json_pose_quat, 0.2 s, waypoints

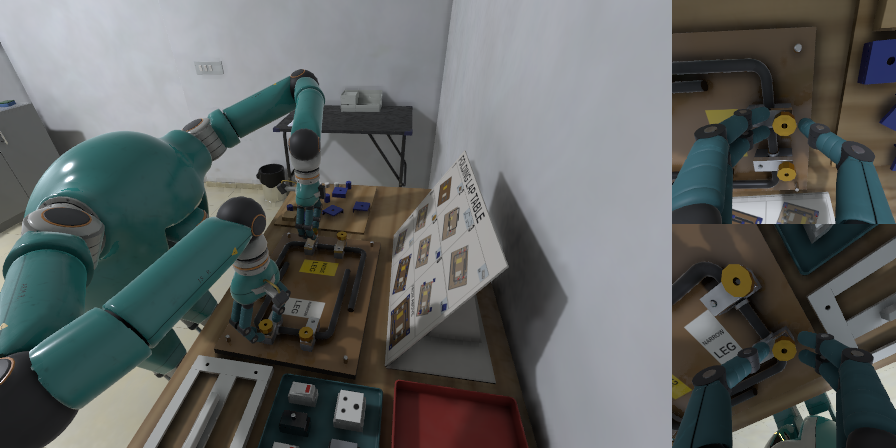R 418 -205 63, 0 1 -100, -51 -86 -1, 31, tips 0 -25 146, 12 23 147, -12 24 146. L 427 114 65, 0 0 -100, 12 99 0, 31, tips 0 25 146, 12 -24 147, -12 -23 147. Base. Camera 647 -591 563, -18 82 -55, 98 19 -4
{"right": {"position": [0.418, -0.205, 0.063], "rotation": [0.003, -0.965, 0.263, 0.000], "gripper": 0.031, "thumb": [0.000, -0.025, 0.146], "index": [0.012, 0.023, 0.147], "middle": [-0.012, 0.024, 0.146]}, "left": {"position": [0.427, 0.114, 0.065], "rotation": [0.001, -0.062, -0.998, -0.001], "gripper": 0.031, "thumb": [0.000, 0.025, 0.146], "index": [0.012, -0.024, 0.147], "middle": [-0.012, -0.023, 0.147]}, "base": [0.000, 0.000, 0.000]}

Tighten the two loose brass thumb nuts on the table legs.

{"right": {"position": [0.417, -0.205, 0.063], "rotation": [0.002, -0.965, 0.262, 0.001], "index": [0.012, 0.024, 0.147]}, "left": {"position": [0.427, 0.115, 0.064], "rotation": [0.001, -0.061, -0.998, -0.001], "gripper": 0.032}}
